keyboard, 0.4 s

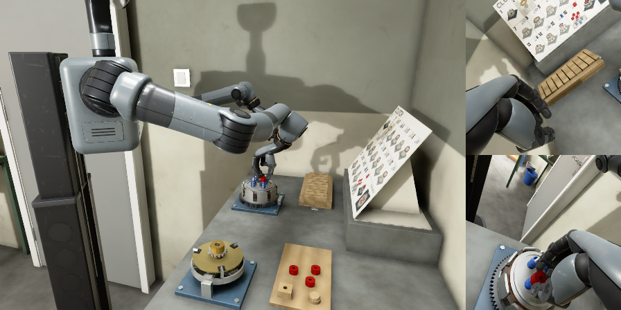R 107 403 1035, 0 100 1, -79 0 61, 16, tips 17 31 124, 25 66 125, 6 62 125, -13 40 67. L 139 320 1286, 0 100 1, -96 0 30, 13, tips 17 -32 124, 25 -62 124, 6 -61 124, -13 -40 66. Base. Camera 524, 0 30 95, 100 1 0

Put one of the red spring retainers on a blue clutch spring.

R> q1 x16 thumb 1 9 -3 index 0 -4 -1 middle 0 -3 -1 ring 0 0 -4
